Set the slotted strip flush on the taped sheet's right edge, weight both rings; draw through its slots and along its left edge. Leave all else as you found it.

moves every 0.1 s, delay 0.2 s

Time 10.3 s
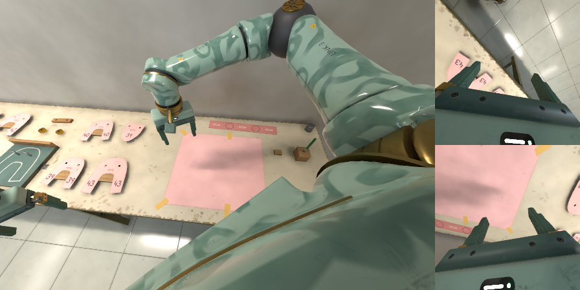C555 R468605330501600499406500465085e535529339 L373618269501600501416501446110e372557196 E467554

R532517526500530500500
R532516526501530500500
R533516526501531500500
R533517526500531500500
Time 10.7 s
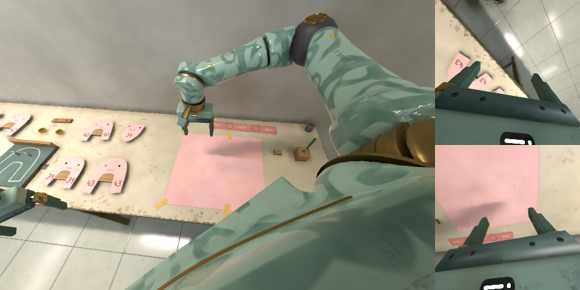C555 R482613341500600499401500511085e550534341 L373618269501600501416501446110e371557196 E467554

R533517526500530500500
R533517526500530500500
R533517526501531500500
R533516526501531500500
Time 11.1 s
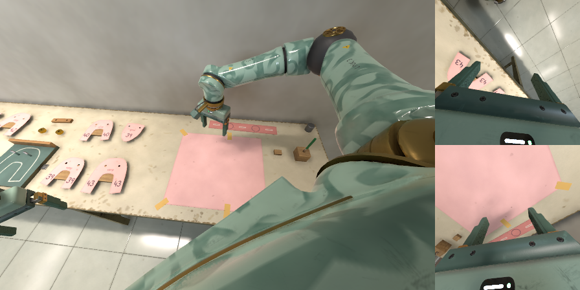C555 R495620351500600499414500551085e562539339 L373618269501600501416501446110e371557196 E467554

R532516526500530500500
R533517526500530500500
R532517526501530500500
R533517526501531500500
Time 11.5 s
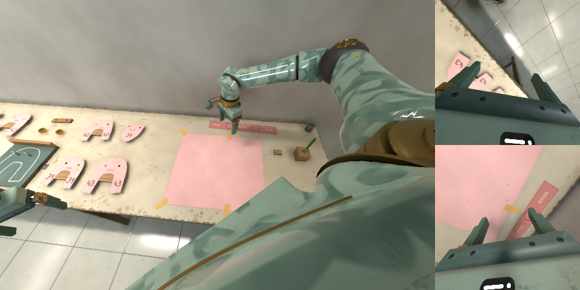C555 R512629365500600499452501588085e571544337 L373618269501600501416501446110e371557196 E467554

R533516526500530500500
R529514523500527500500
R524512519501523500500
R514507511501513500500
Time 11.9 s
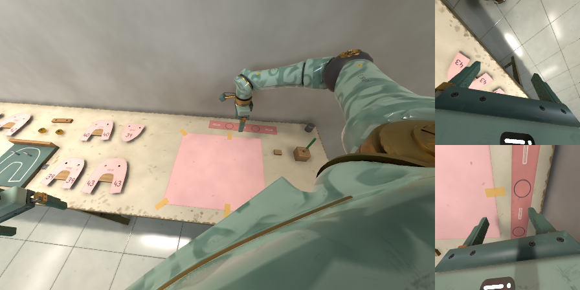C555 R524635375500600499491501600085e576548335 L373618269501600501416501446110e371557196 E467554

R505502504
hold
hold
R500499499500500500500
R500501500500500500491
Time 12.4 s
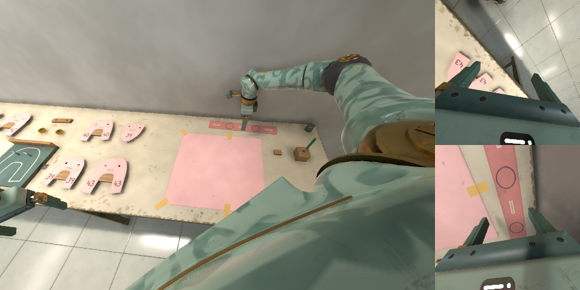C555 R531639380500600500513500599085e577551334 L373618269501600501416501446110e371557196 E467554

R501512505
R503523509
R502525507500501500500
R501522503
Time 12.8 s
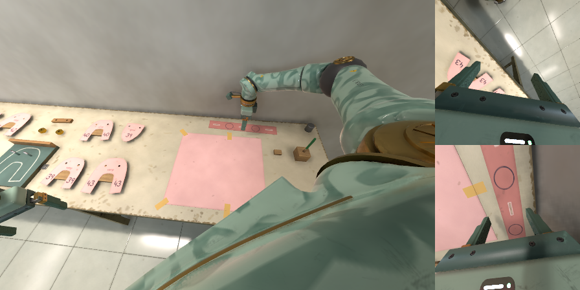C555 R531643382500600500513500599076e575552335 L373618269501600501416501446110e371557196 E467554

R500516500
R500511499
R500506500
hold
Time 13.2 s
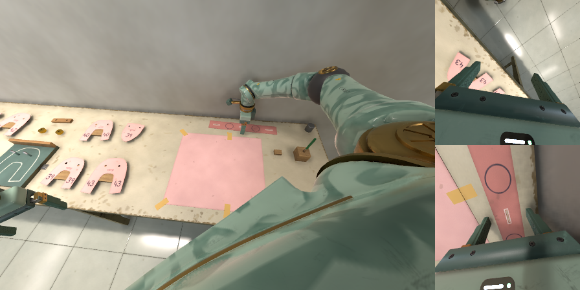C555 R532651383500600500514500599076e570558335 L373618269501600501416501446110e371557196 E467554

hold
R501506500500500500489
R501506500500500500472
hold
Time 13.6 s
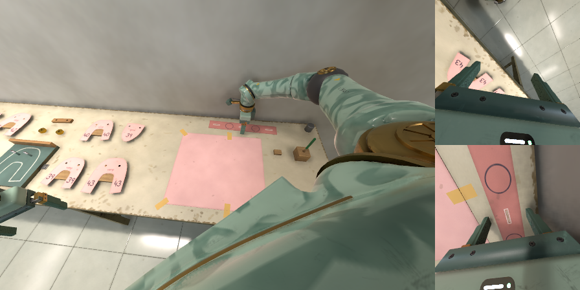C555 R532651384500600499514501599076e570558335 L373618269501600501416501446110e371557197 E467554

R500506499
hold
R501506499500500500492
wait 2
R501504499
R501501499
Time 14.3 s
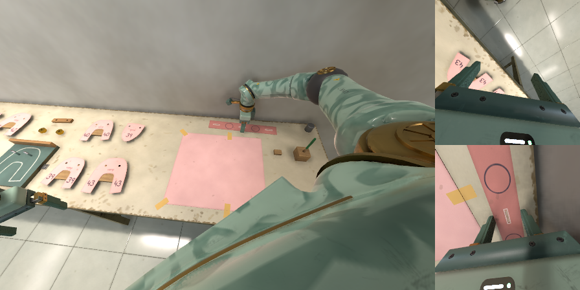C555 R532651384500600499514501599055e570558335 L373618269501600501416501446110e372557197 E467554

R501499499
R501496499
R500489498500499500500
R500485495500497500500
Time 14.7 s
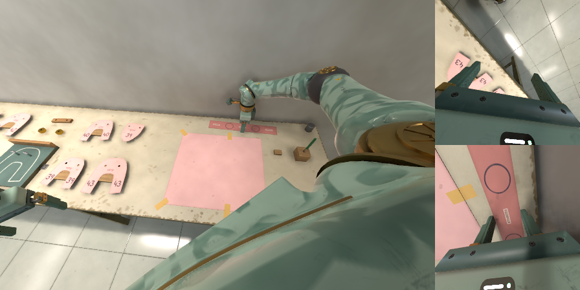C555 R532651383500600499514501599055e570558335 L373618269501600501416501446110e371557196 E467554

R501488487500491500500
R502494479500485500500
R503498476500482500500
R503499474499481500500
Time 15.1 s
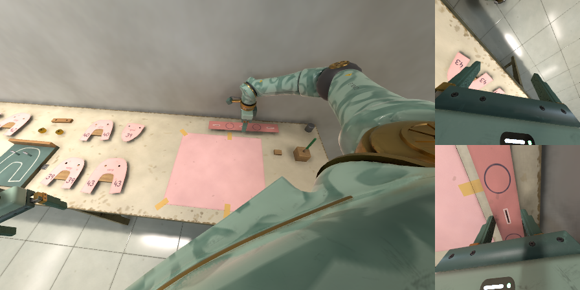C555 R532646380500600500507500600055e575554334 L373618269501600501416501446110e372557196 E467554

R503499473499481500500
R503499474500482500500
R503500475500482500500
R502500474500481500500
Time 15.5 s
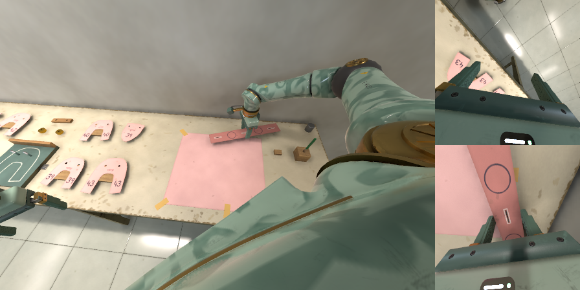C555 R533645369500600500478500598055e582552332 L373618269501600501416501446110e371557196 E467554

R502500474499481500500
R503500474499481500500
R503500474500482500500
R503500474500482499500
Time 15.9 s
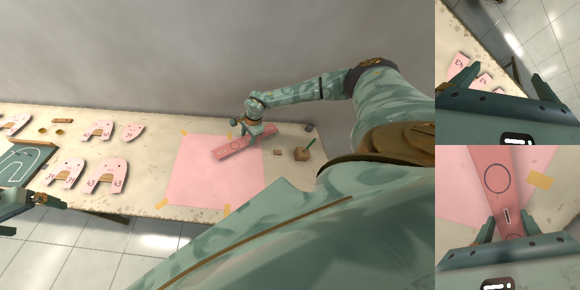C555 R534645356500600500448500585055e588550329 L373618269501600501416501446110e371557196 E467554

R502499474500481500500e506495497
R502499475500481500500
R503500475500482500500
R503501474500482500500
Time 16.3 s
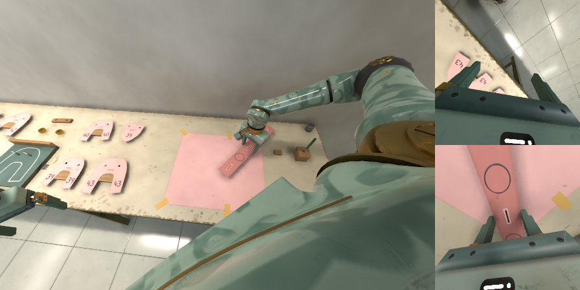C555 R535645345500600500426500567055e592548327 L373618269501600501416501446110e371557196 E467554

R503502474499482500500
R503502474499482499500
R502501474500481499500
R502502475500482500500
